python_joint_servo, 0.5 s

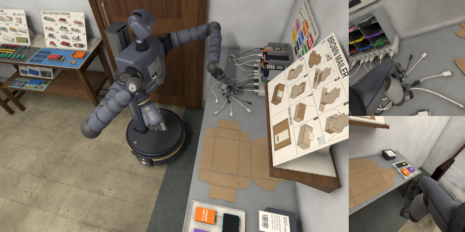R joints 79 85 -35 124 -101 104 -98, 419 -399 1041, 24 24 -94, 71 -70 0, 13, tips 17 28 106, 17 67 108, 6 43 74, -10 40 66, -22 39 60. L joints 103 37 -110 112 -127 74 -58, 577 119 819, 16 -26 -95, -85 -53 0, 9, tips 18 -30 107, 18 -64 108, 7 -43 74, -10 -40 66, -21 -39 60. Torso joints 521. Base. Camera 768 -862 1804, -34 54 -77, 88 46 -6
right.servo_j([1.380, 1.491, -0.608, 2.172, -1.762, 1.813, -1.712])
right.gripper.move(0.013)
right.move_thumb(0.017, 0.028, 0.106)
right.move_index(0.017, 0.067, 0.108)
right.move_middle(0.006, 0.043, 0.074)
right.move_ring(-0.010, 0.040, 0.066)
right.move_little(-0.022, 0.039, 0.060)
left.servo_j([1.795, 0.645, -1.912, 1.951, -2.212, 1.286, -1.011])
left.gripper.move(0.009)
left.move_thumb(0.018, -0.030, 0.107)
left.move_index(0.018, -0.064, 0.108)
left.move_middle(0.007, -0.043, 0.074)
left.move_ring(-0.010, -0.040, 0.066)
left.move_little(-0.021, -0.039, 0.060)
torso.move(0.521)
base.move(0.000, 0.000, 0.000)

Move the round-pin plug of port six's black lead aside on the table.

right.servo_j([1.377, 1.494, -0.609, 2.173, -1.762, 1.810, -1.711])
right.move_thumb(0.017, 0.027, 0.106)
right.move_index(0.017, 0.068, 0.107)
right.move_little(-0.021, 0.039, 0.060)
left.servo_j([1.730, 0.588, -1.935, 1.902, -2.286, 1.276, -0.962])
left.move_thumb(0.018, -0.029, 0.107)
left.move_index(0.017, -0.064, 0.108)
